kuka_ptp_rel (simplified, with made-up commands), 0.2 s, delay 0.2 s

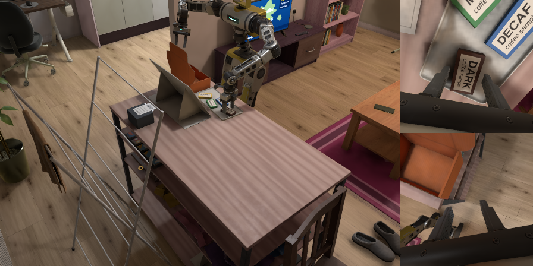R joints 67 72 -63 133 77 -75 26, 390 -220 1041, 35 23 -91, 55 -84 0, 50. L joints 90 58 -115 75 97 -66 -63, 481 408 891, -1 -1 -100, -98 -19 1, 61. Torso joints 472. Base. Camera 1604 1644 2058, -46 -63 -63, -80 60 -1

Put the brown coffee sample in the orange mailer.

L: PTP_REL {A1 0.21, A2 0.10, A3 -0.14, A4 0.35, A5 -0.55, A6 0.12, A7 0.46}
L: GRIP(58.2)
